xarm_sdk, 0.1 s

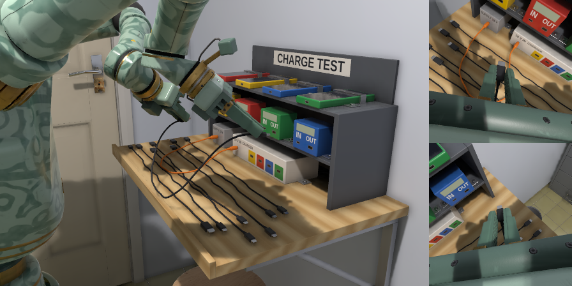R 476 -276 180, 66 -39 -64, -51 -86 1, 11. L 450 19 144, 69 32 -65, 42 -91 0, 15. Base. Camera 101 -855 372, 43 85 -30, 89 -45 -1
right.set_servo_cartesian([476.4, -276.2, 180.2, 179.5, -50.1, -30.0])
right.set_gripper_position(86)
left.set_servo_cartesian([450.4, 18.9, 144.4, -180.0, -49.4, 24.8])
left.set_gripper_position(114)
base.move(0.0, 0.0, 0.0)

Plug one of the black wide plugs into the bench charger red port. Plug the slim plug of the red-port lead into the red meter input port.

right.set_servo_cartesian([487.3, -269.5, 180.6, 179.5, -50.0, -22.5])
right.set_gripper_position(0)
left.set_servo_cartesian([476.7, -28.7, 134.8, -181.1, -50.0, 13.1])
left.set_gripper_position(3)
base.move(0.2, 0.0, 0.0)
